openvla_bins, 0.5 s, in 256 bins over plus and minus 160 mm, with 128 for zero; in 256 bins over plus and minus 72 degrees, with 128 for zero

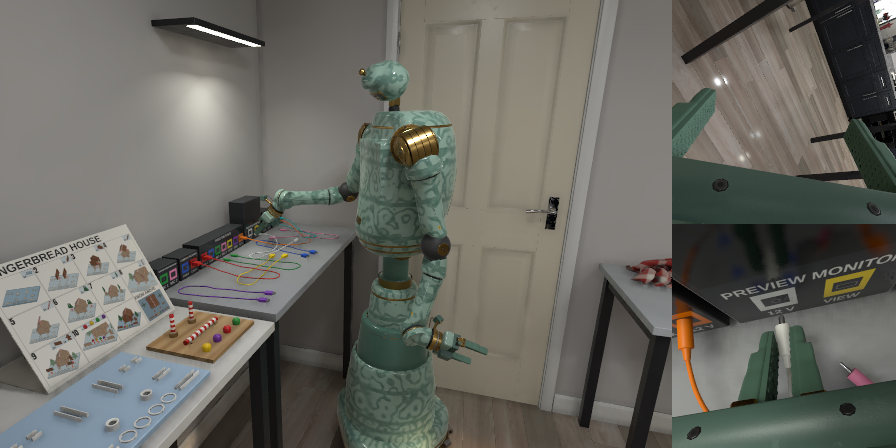R -353 34 1897, -62 69 38, 29 -24 93, 12. L 442 419 1326, 94 35 -5, 15 -52 -84, 110. Base. Camera 1437, 1 -97 -26

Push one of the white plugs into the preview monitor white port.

121 124 129 128 127 129 1 128 128 128 128 128 128 255 128 128 128
